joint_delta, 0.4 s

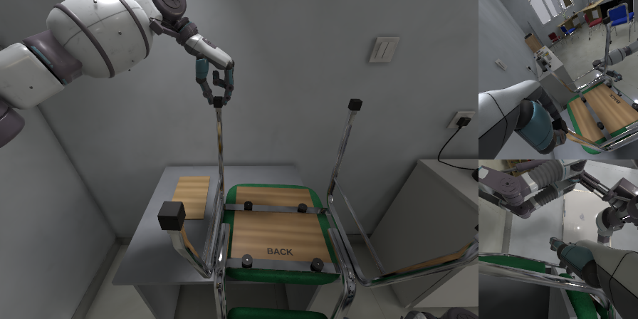R joints 10 22 23 98 111 -100 -153, 441 -319 696, 62 69 -37, -61 72 33, 0, tips 83 118 98, 33 101 130, 7 105 137. L joints 124 30 -75 69 117 -83 -48, 826 65 1197, 0 -1 -100, 1 100 -1, 7, tips 21 -38 152, 25 -76 155, 9 -56 78. Torso joints 427. Base. Head 0 35. Camera 227 0 1397, 81 0 -58, 0 -100 0

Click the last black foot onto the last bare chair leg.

Rt501500500i500500500m500500500 L501499500499500498499501t500501500i500500500m500500500 B500500500
